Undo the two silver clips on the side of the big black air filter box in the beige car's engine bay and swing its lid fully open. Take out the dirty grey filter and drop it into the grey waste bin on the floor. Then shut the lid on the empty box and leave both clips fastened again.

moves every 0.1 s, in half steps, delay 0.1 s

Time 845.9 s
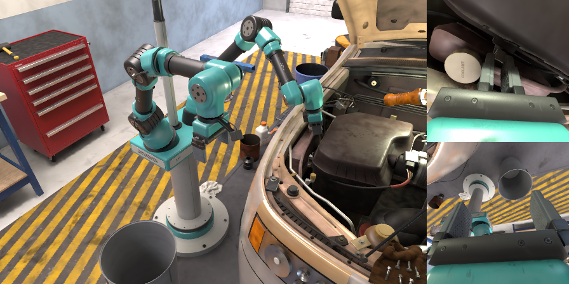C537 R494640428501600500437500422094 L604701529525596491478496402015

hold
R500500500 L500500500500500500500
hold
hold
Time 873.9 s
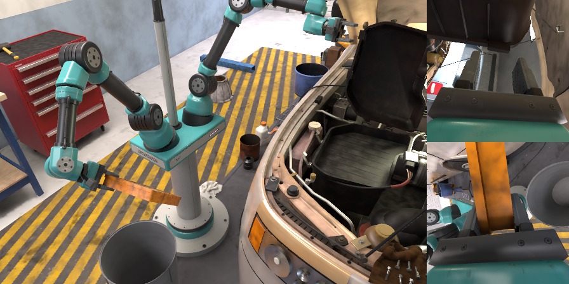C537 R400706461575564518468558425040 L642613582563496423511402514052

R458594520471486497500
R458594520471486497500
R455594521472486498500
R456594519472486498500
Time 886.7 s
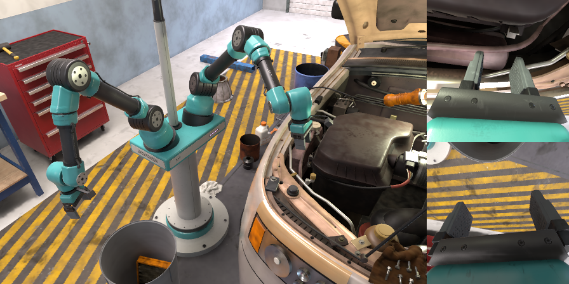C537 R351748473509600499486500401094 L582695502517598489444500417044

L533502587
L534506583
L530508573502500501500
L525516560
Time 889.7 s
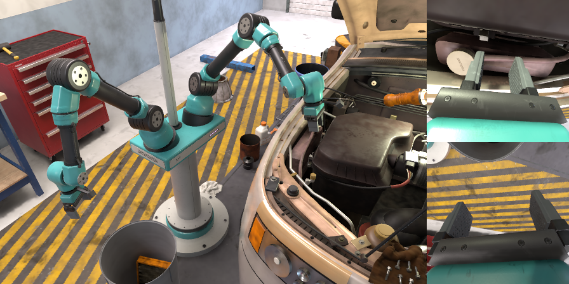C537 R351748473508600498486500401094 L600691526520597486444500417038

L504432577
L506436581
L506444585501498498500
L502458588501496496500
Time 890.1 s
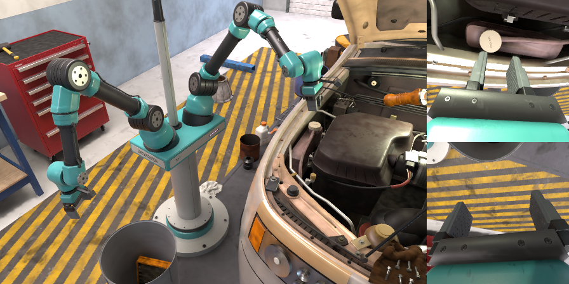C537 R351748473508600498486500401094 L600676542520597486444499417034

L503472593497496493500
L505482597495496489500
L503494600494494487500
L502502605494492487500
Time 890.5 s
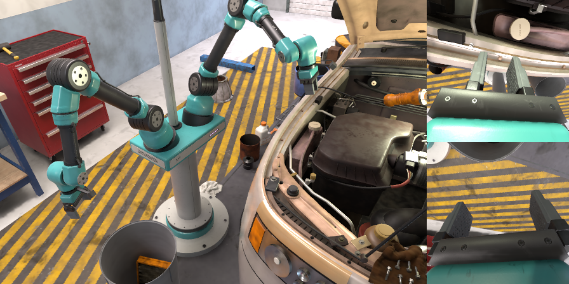C537 R351748473508600498486500401094 L601668565527595484447501415034

L502506605494494487500
L503508603494494487500
L504512592494494487500
L506516578495494489500
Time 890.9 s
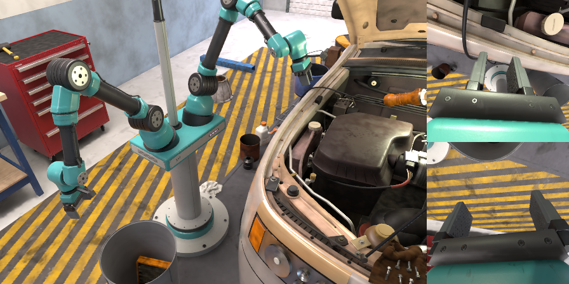C537 R351748473508600498486500401094 L602670588538591481452502413034

L509522554497496493500
L515530532499498494500
L518536509499498497500
L518538498
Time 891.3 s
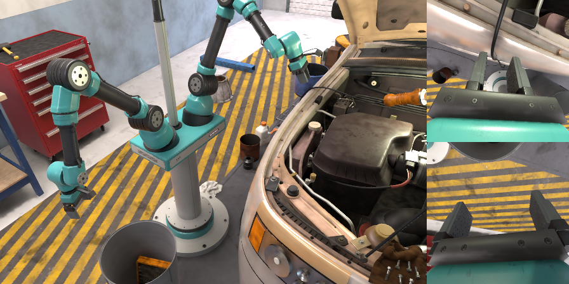C537 R351748473508600498486500401094 L604676599543588480454503411034

L514530493
L509518497
L504508498
hold
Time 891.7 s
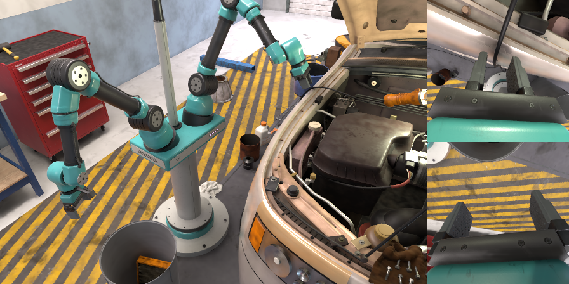C537 R351748473508600498486500401094 L607681598543588481454503411034

hold
hold
L501502498500500500488
L504504498
L506508499
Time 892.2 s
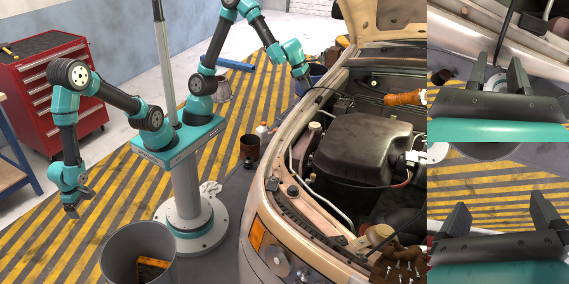C537 R351748473508600498486500401094 L607682597543588481454503411027

L504510501
L504510501
L506508499
L504508498
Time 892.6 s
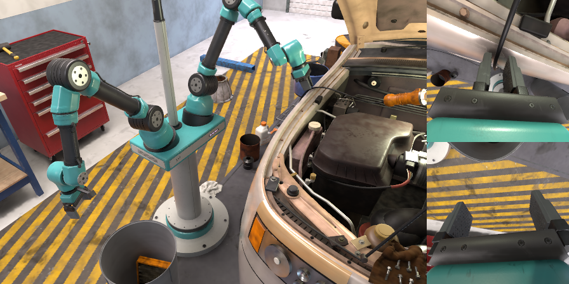C537 R351748473508600498486500401094 L608684597543588481454503411022

L504508498
L504508498
L504508498
L504510498
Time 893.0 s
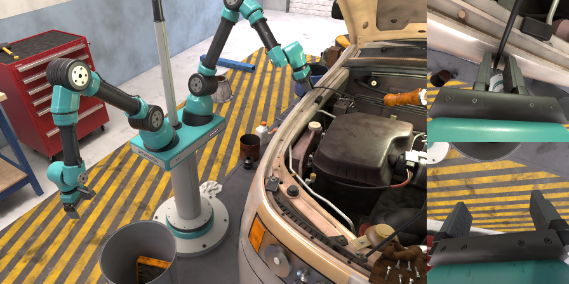C537 R351748473508600498486500401094 L609685597543588481454503411022

L500500500
hold
hold
hold
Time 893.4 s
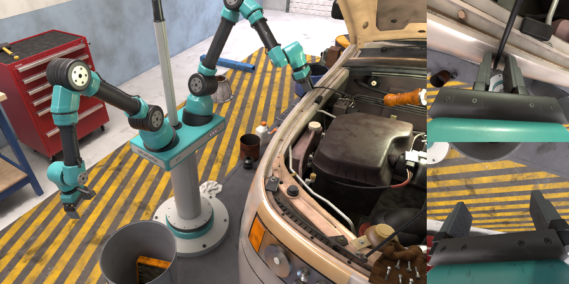C537 R351748473508600498486500401094 L609685597543588480454503411022

hold
hold
L500500500500500500485
hold
hold
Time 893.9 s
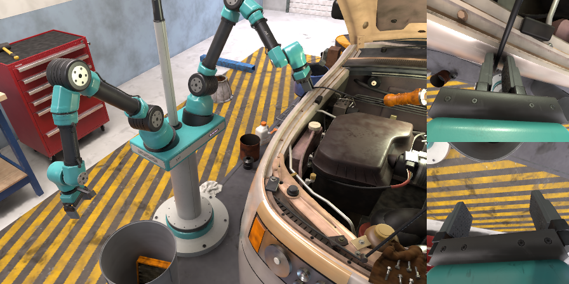C537 R351748473508600498486500401094 L609685597543588481454503411008

hold
L500500500500500500497
hold
hold
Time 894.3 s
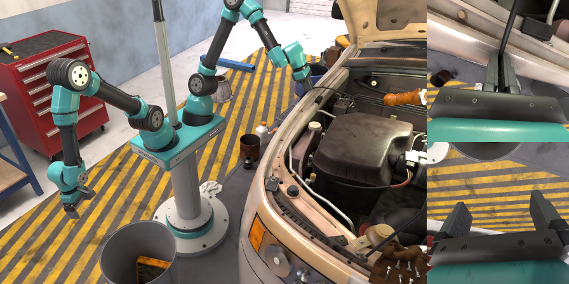C537 R351748473508600498486500401094 L609685597543588481454503411006

L500500500500500500506
hold
L497494501502504501500
L491486503502508504500
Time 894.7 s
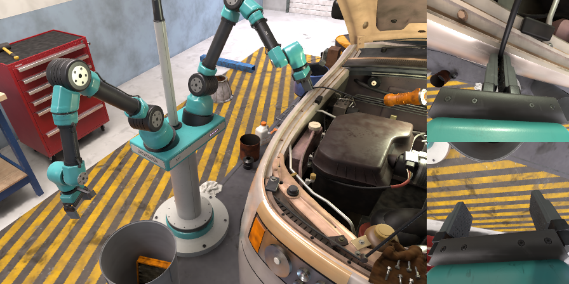C537 R351748473508600498486500401094 L609685597543588480453503412006

L481474507504516508500
L470460509507524512500
L456454502504522515500
L445458492504516515500
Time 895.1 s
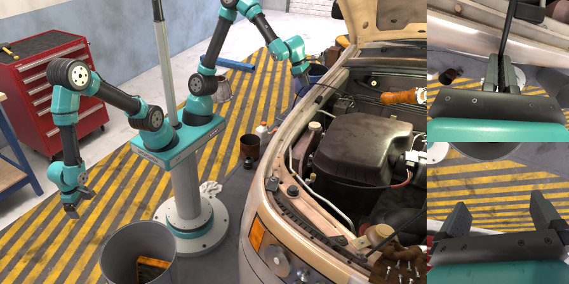C537 R351748473508600498486500401094 L604679598534591478442502418006

L432466479507504512500
L422474465505490511500
L413480454504482508500
L410486447504478508500
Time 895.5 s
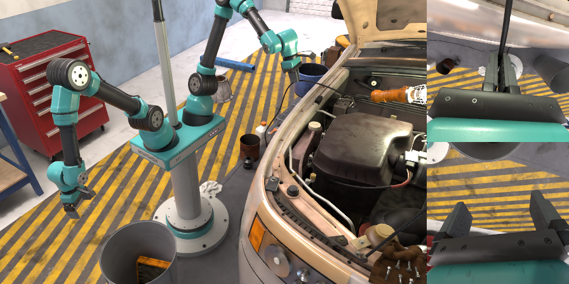C537 R352748473508600498486500401094 L586671591526595483444500417006

L413488440503476507500
L422492433503476507500
L430494425501476506500
L441496415501478506500
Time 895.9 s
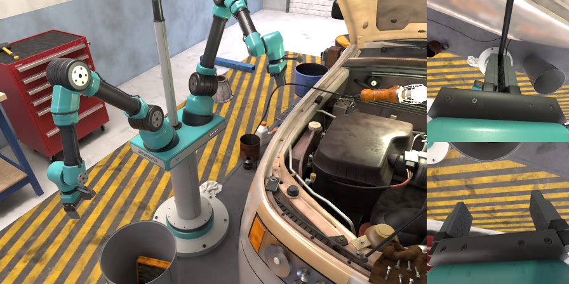C537 R351748473508600498486500401094 L568669577524596490461500408006

L451498407501478506500
L458500400501480506500
L463500393499480504500
L467500394498480503500
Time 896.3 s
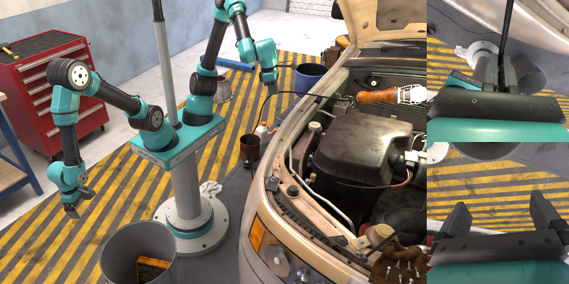C537 R351748473508600498486500401094 L558669555522597495476500403006

L473502393493482503500
L480502393489482502500
L489502390486482503500
L493502387483482503500
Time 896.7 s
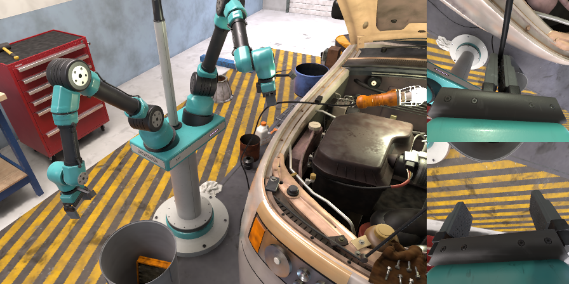C537 R351748473508600498486500401094 L553669531521597491491493401006

L498502388480482501500
L499502386478482500500
L503502387478482500500
L508504387480482501500
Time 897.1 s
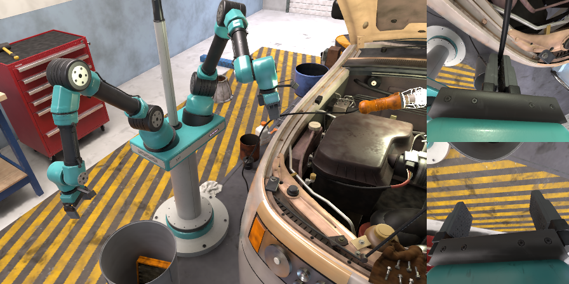C537 R351748473508600498486500401094 L553670506522596480505479402006

L513506391480484501500
L518508390481484499500
L524510391481484499500
L527512391481486499500
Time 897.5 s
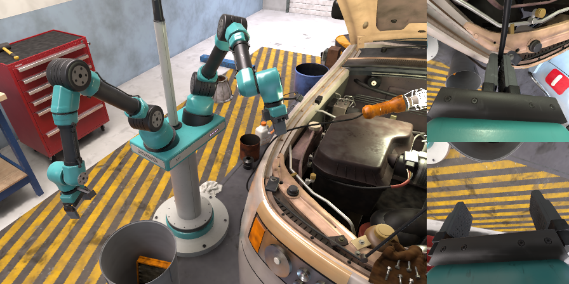C537 R351748473508600498486500401094 L556672481524593471518466407006

L532512391483486501500
L532512394483486501500
L537514402483486501500
L539514416484488499500
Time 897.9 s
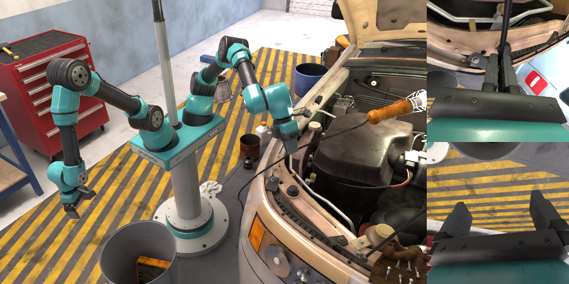C537 R351748473508600498486500401094 L562675458527589463528456415006

L545514451488490499500
L551514488491494499500
L559516523496496499500
L561518545
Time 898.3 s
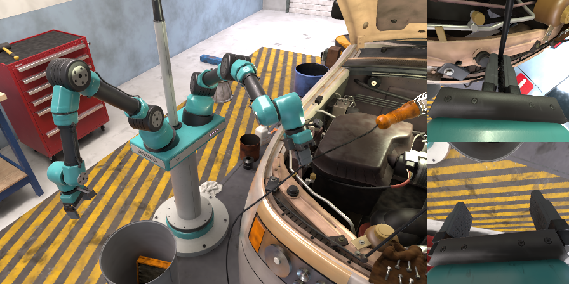C537 R351748473508600498486500401094 L573678454529586459532451419006

L559512552
L557510548
L552508542
L549504535
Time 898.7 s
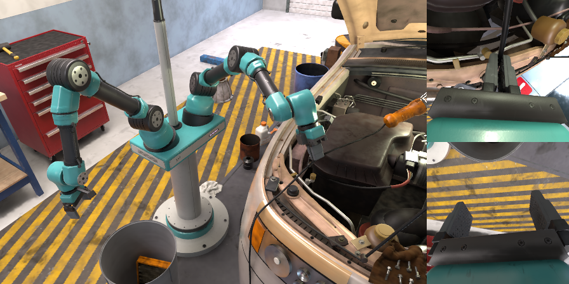C537 R351748473508600498486500401094 L585681464529586459532451419006

L549500531
L548498529
L546500528
L543500526
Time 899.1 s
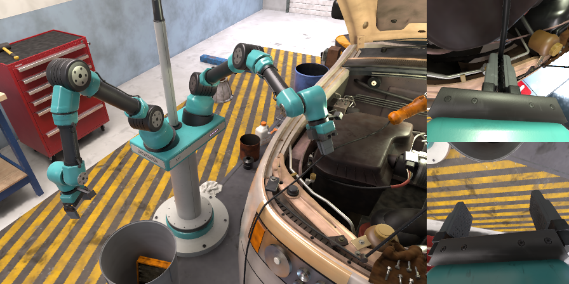C537 R351748473508600498486500401094 L596681470529586459532451419006

L534500521
L522498514
L510500507
L505500503
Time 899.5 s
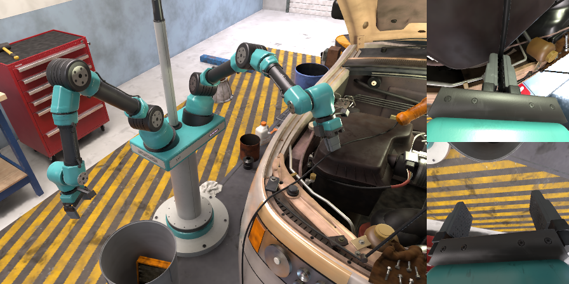C537 R351748473508600498486500401094 L601681474529586459532451419006

hold
hold
hold
hold
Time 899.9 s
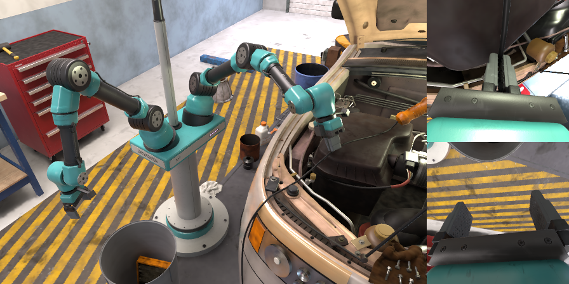C537 R351748473508600498486500401094 L601681474529586459532451419006

L500500500500500500522
hold
hold
hold
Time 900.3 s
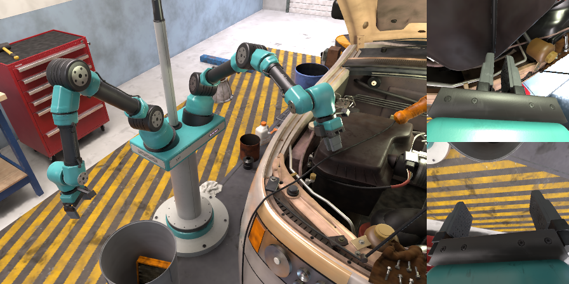C537 R351748473508600498486500401094 L601681474529586459532451419025

hold
hold
L500500500
L498494503
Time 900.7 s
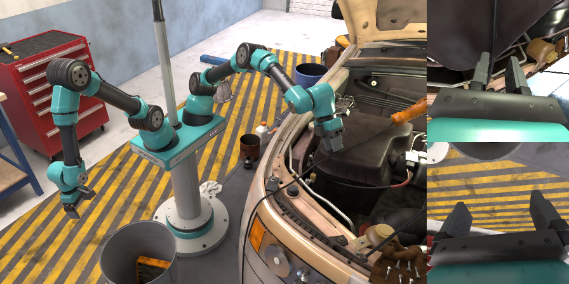C537 R351748473508600498486500401094 L601681474529586459532451419028

L496486507
L490470515
L486456522
L479444534
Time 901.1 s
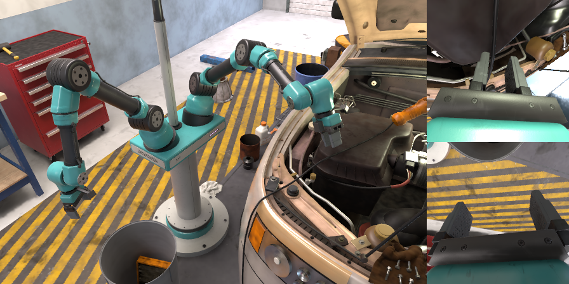C537 R351748473508600498486500401094 L600676476529586459532450419028

L474440543500500500540
L472438553500500500540
L470442559500500500540
L471442562500500500540
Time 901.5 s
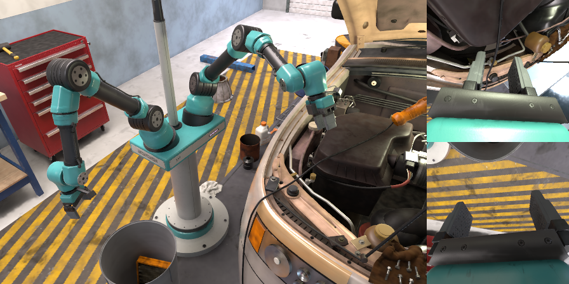C537 R351748473508600498486500401094 L593661488529586458532450420048

L473450554500500500540
L481464540500500500537
L488476526
L493490510
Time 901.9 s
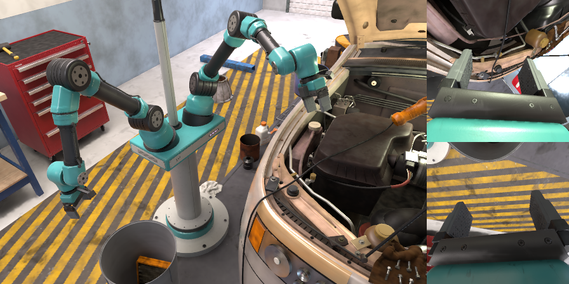C537 R351748473508600498486500401094 L589653498530586458532450420084

L498496503
hold
hold
hold
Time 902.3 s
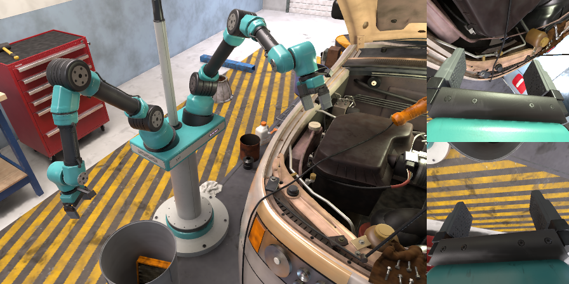C537 R351748473508600498486500401094 L588652498530586458532450420094

hold
hold
hold
hold
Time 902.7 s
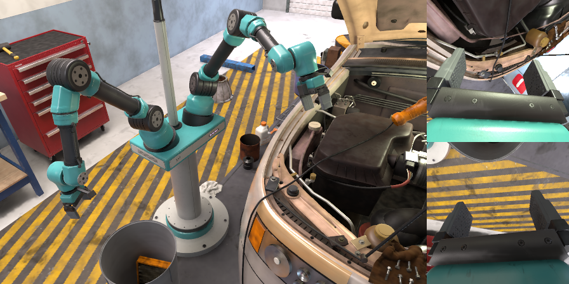C537 R351748473508600498486500401094 L588652498530586458532450420094

hold
hold
hold
hold
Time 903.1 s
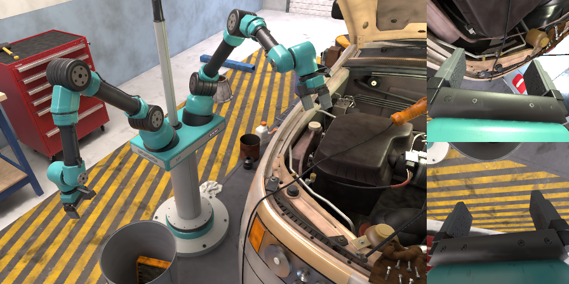C537 R351748473508600498486500401094 L588653498530586458532450420094

done
